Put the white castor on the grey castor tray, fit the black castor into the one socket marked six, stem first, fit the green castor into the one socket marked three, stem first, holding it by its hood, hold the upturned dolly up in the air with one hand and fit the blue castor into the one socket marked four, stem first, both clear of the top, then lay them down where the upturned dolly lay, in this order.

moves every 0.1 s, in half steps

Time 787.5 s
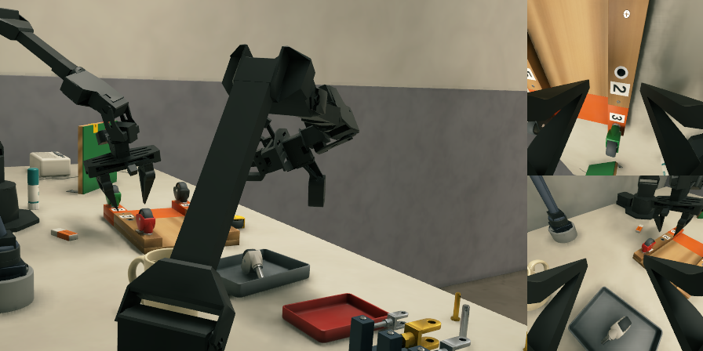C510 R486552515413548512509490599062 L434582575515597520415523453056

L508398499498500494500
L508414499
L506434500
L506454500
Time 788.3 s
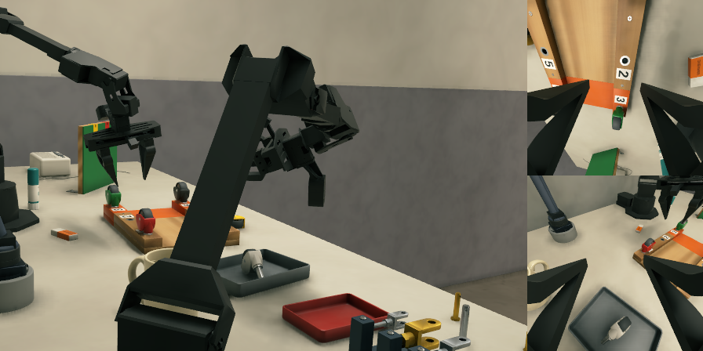C510 R486552515413548512509490599062 L434569575514597520415522453056

hold
hold
hold
hold
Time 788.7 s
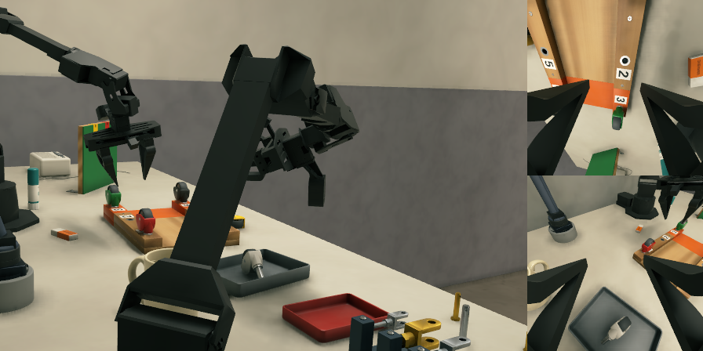C510 R486552515413548513509490599062 L434569575514597520415522453056

hold
hold
hold
hold
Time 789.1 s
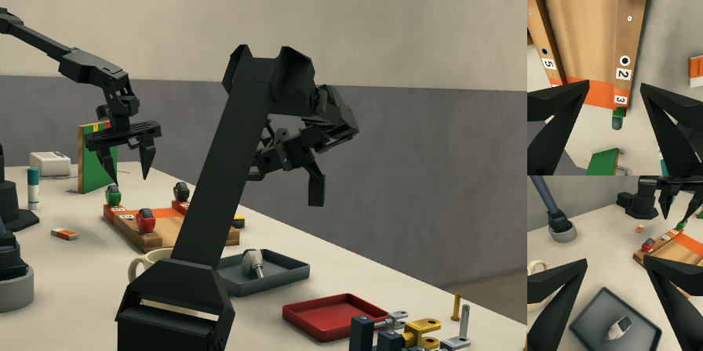C510 R486552515413548513509490599062 L434569575514597520415522453056

done
